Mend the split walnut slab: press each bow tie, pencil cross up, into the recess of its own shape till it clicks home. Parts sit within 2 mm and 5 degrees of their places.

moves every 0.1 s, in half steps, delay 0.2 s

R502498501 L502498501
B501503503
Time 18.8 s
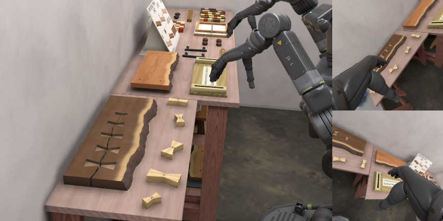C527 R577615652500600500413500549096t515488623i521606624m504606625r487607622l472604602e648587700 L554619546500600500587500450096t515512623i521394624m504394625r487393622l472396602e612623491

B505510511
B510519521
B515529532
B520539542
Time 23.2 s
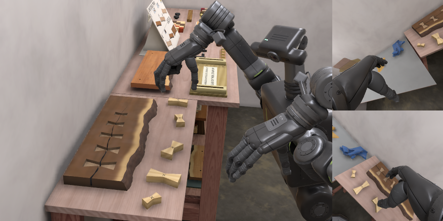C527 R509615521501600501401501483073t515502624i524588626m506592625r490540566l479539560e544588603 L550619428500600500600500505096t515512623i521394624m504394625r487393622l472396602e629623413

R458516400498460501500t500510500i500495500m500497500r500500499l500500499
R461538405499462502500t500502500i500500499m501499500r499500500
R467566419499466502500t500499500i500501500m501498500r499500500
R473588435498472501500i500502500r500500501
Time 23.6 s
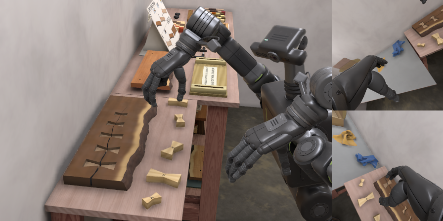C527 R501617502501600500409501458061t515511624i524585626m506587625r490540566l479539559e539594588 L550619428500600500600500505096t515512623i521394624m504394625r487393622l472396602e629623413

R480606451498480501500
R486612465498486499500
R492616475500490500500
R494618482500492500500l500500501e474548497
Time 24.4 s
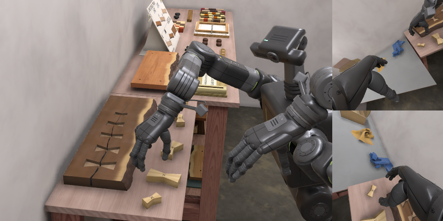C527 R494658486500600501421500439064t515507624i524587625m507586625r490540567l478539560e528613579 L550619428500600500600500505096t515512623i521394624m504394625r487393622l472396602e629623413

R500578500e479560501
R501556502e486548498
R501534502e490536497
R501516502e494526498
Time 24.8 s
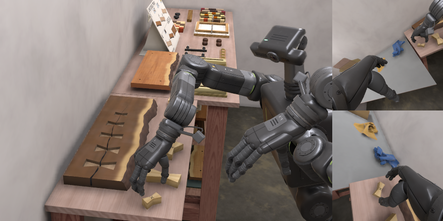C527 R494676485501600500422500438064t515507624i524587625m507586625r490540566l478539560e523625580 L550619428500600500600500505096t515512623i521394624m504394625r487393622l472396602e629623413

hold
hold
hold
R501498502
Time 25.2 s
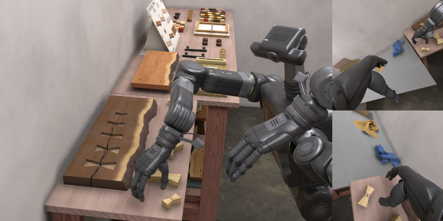C527 R494679485500600500422500438064t515507624i524587625m507586625r490540566l478539560e522630580 L550619428500600500600500505096t515512623i521394624m504394625r487393622l472396602e629623413

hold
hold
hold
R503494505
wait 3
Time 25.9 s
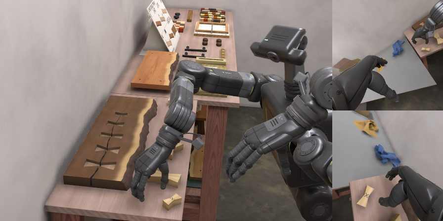C527 R494679485500600500421500438064t515507624i524587625m507586625r490540566l478539560e522630580 L550619428500600500600500505096t515512623i521394624m504394625r487393622l472396602e629623413

R512492501
R527486499
R548486498499498502500
R563492498499496502500
R564500500500496500500
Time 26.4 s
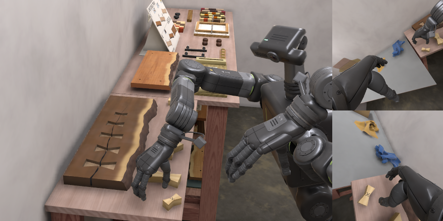C527 R496678485500600500421500438064t515507624i524587625m507586625r490540566l478539560e522629580 L550619428500600500600500505096t515512623i521394624m504394625r487393622l472396602e629623413

R552502499500496500500
R533504500
R516506502
hold
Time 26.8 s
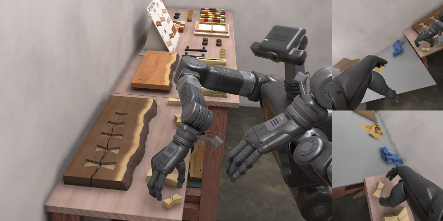C527 R507678484500600500423500436064t515507624i524587625m507586625r490540566l478539560e522627581 L550619428500600500600500505096t515512623i521394624m504394625r487393622l472396602e629623413

hold
hold
R504518501t500503500i500497500m500497500
R504536499501500498500t500509500i500492500m500492500
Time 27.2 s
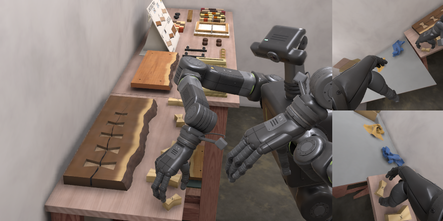C527 R508679484500600500423499436064t515507624i524587625m507586625r490540566l478539560e522627581 L550619428500600500600500505096t515512623i521394624m504394625r487393622l472396602e629623413

R504536499t500512500i500488500m500488500
R502518501500500500500t500507500i500492500m500492500
Rt500510499i499495500m499495499r500500499l501500499
Rt502527494i499489498m499489497r500500497l501500497
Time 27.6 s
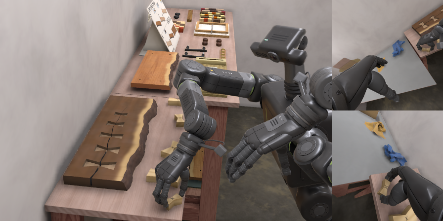C527 R509684484501600500423500436047t515515624i524578625m507578626r490540566l478539560e522630580 L550619428500600500600500505096t515512623i521394624m504394625r487393622l472396602e629623413

Rt504542486i498480495m499481493
Rt504542485i498479495m499480493r500500497l501500497
Rt505544483i498476494m499477492r500500497l501500497
R499490502
R499474502r500500497l500500498
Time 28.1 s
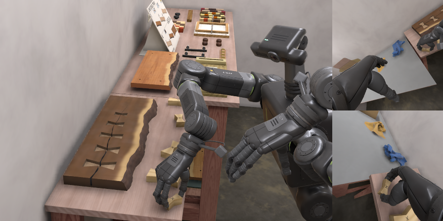C527 R509685484500600500423500436044t515518624i523577625m506577625r490540563l479539557e522630580 L550619428500600500600500505096t515512623i521394624m504394625r487393622l472396602e629623413

R498450508r500500497l500500498
R495430519500504500500
R486430546500508500500t504544483r500501498l500501498
R472446575500514500500
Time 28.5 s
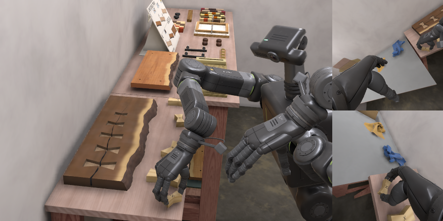C527 R509682484500600500423500436043t515518624i523577625m506577625r490540560l479539554e522628580 L550619428500600500600500505096t515512623i521394624m504394625r487393622l472396602e629623413

R461470602500518500500
R457486611500520500500r499501499l500501499
R456496615500522500500
R456498613500522500500
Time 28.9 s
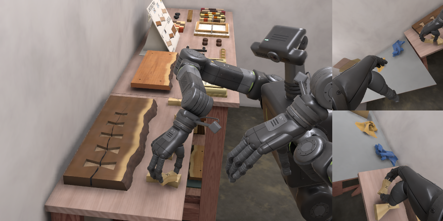C527 R504671496500600500418500442043t515518624i523577625m506577625r491540558l479540552e522623591 L550619428500600500600500505096t515512623i521394624m504394625r487393622l472396602e629623413

R457498611500522500500r500502499l500501499
R459498611502520501500
R458498613502520501500
R456498613500520500500
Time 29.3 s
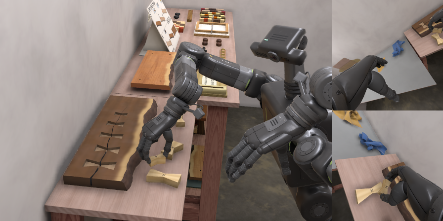C527 R495670518500600500411500455043t515518624i523577625m506577625r490541557l478541551e522623610 L550619428500600500600500505096t515512623i521394624m504394625r487393622l472396602e629623413

R456498613500522500500
R456498613500522500500
R458498613502522501500
R458498613500520500500
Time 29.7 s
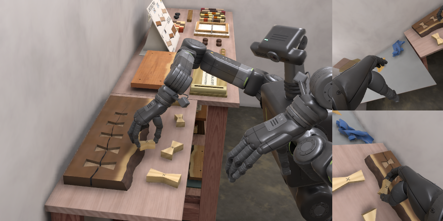C527 R487670539500600500406500467043t515518624i523577625m506577625r490543556l478542551e526625626 L550619428500600500600500505096t515512623i521394624m504394625r487393622l472396602e629623413

R456498613500520500500
R456498613500520500500e534506559
R456498613502522501500
R456496613500522500500
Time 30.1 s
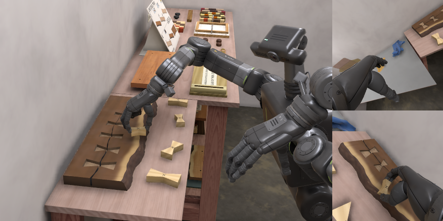C527 R479670558500600500402500479043t515518624i523577625m506577625r490543556l478542551e532628640 L550619428500600500600500505096t515512623i521394624m504394625r487393622l472396602e629623413

R456496613500522500500
R458498613500520500500t503544483
R459500609502520501500
R461498602500518500500
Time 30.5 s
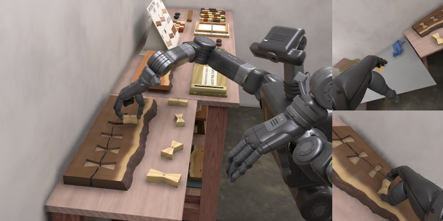C527 R469670582500600500400500495043t515518624i523577625m506577625r490543556l478542551e538630650 L550619428500600500600500505096t515512623i521394624m504394625r487393622l472396602e629623413

R468504585500516500500
R477514564500512500500
R486522540502508501500
R495520519
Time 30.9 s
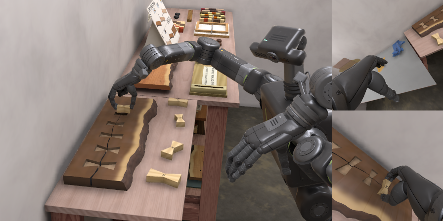C527 R462671602501600500400501507043t514518624i523577625m506577625r490543556l478542551e543632655 L550619428500600500600500505096t515512623i521394624m504394625r487393622l472396602e629623413

R498510506
R502502501499500502500
hold
hold
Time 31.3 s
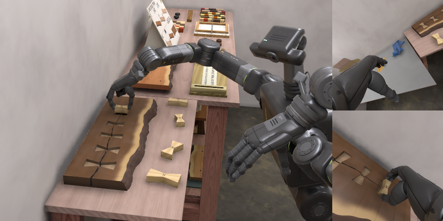C527 R460674607501600500401501511043t514518624i523577625m506577625r490543556l478542551e543634657 L550619428500600500600500505096t515512623i521394624m504394625r487393622l472396602e629623413

R502498501
hold
hold
R502498499
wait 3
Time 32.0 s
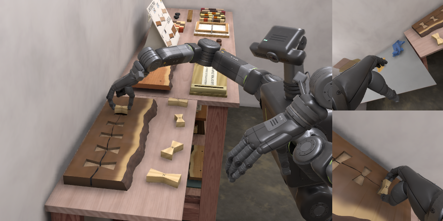C527 R460675607500600500401500511043t514518624i523577625m506577625r490543556l478542551e544634657 L550619428500600500600500505096t515512623i521394624m504394625r487393622l472396602e629623413

R500500500498502499500
R496502499
R496502499498502499500
hold
hold
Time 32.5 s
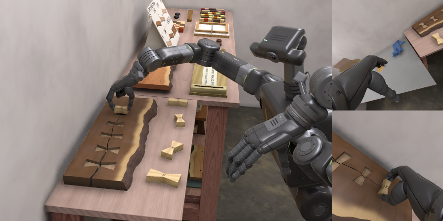C527 R460675606500600500401500511043t514518624i523577625m506577625r490543556l478542551e543634656 L550619428500600500600500505096t515512623i521394624m504394625r487393622l472396602e629623413

R504498501
hold
hold
Rt506544483m500477493
